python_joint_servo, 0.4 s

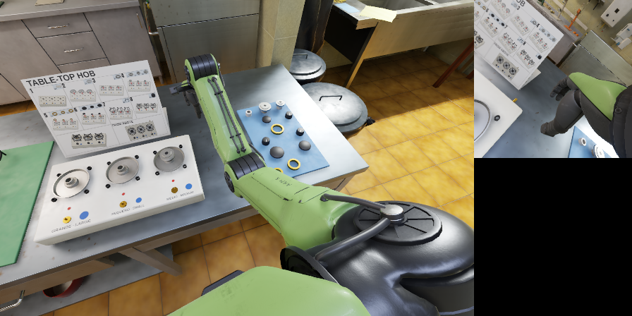R joints 45 -1 79 -87 -2, 685 -139 192, 0 0 -100, 100 4 0, 63, tips 15 8 124, 24 86 126, 6 86 125, -10 40 66. Torso joints 807. Base. Head -26 54. Camera 115 -30 672, 52 -25 -81, -44 -90 0
arm.servo_j([0.788, -0.024, 1.383, -1.526, -0.028])
arm.gripper.move(0.063)
arm.move_thumb(0.015, 0.008, 0.124)
arm.move_index(0.024, 0.086, 0.126)
arm.move_middle(0.006, 0.086, 0.125)
arm.move_ring(-0.010, 0.040, 0.066)
torso.move(0.807)
base.move(0.000, 0.000, 0.000)
head.move(-0.451, 0.951)

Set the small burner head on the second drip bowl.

arm.servo_j([0.786, -0.021, 1.391, -1.531, -0.028])
base.move(0.100, -0.011, -0.235)
head.move(-0.450, 0.951)
